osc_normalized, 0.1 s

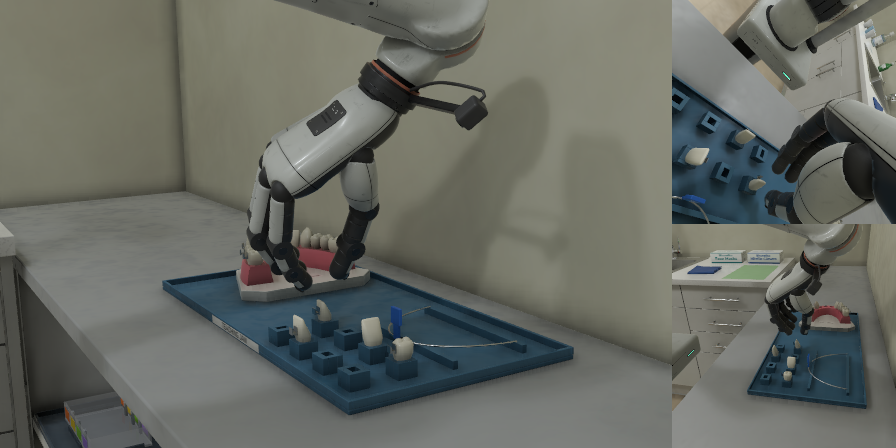R 591 17 940, 16 31 -93, -97 25 -9, 21, tips 21 45 176, 30 88 178, 6 88 177, -18 89 172, -39 91 155. Base. Camera 154 -773 1159, 49 85 -19, 86 -51 -2

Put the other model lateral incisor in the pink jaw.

[-0.002, -0.002, -0.018, 0.005, 0.005, 0.000, 0.69, 0.000, 0.000, 0.000, 0.000, 0.000, 0.000, 0.000, 0.000, 0.000, 0.000, 0.000, 0.000, 0.000, 0.000, 0.000, 0.000, 0.000, 0.000]
